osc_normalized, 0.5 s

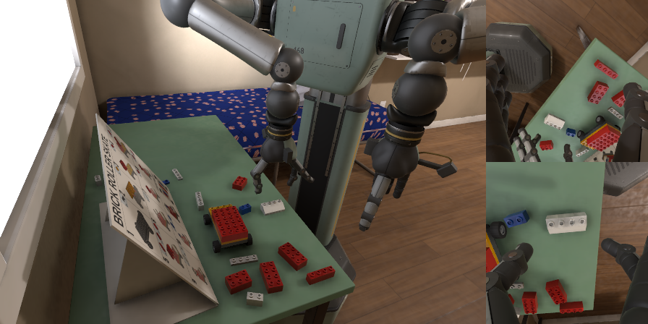R 355 45 89, -3 2 -100, -87 50 3, 78, tips 0 -49 145, 23 94 136, 0 47 146, -23 98 133. L 378 299 172, 0 -1 -100, 100 -1 0, 126, tips 0 76 145, 23 -74 147, 0 -74 147, -23 -74 147. Base. Camera 928 355 530, -70 -51 -50, -62 79 5

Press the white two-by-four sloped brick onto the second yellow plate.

[-0.020, 0.007, -0.133, -0.001, 0.001, 0.006, -0.23, 0.000, 0.000, 0.000, 0.000, 0.000, 0.000, 0.000, 0.000, 0.000, 0.000, 0.000, 0.000, 0.000, 0.000, 0.000, 0.000, 0.000, 0.000, -1.00, 0.000, 0.000, 0.000, 0.000, 0.000, 0.000, 0.000, 0.000, 0.000, 0.000, 0.000, 0.000, 0.000, 0.000, 0.000]
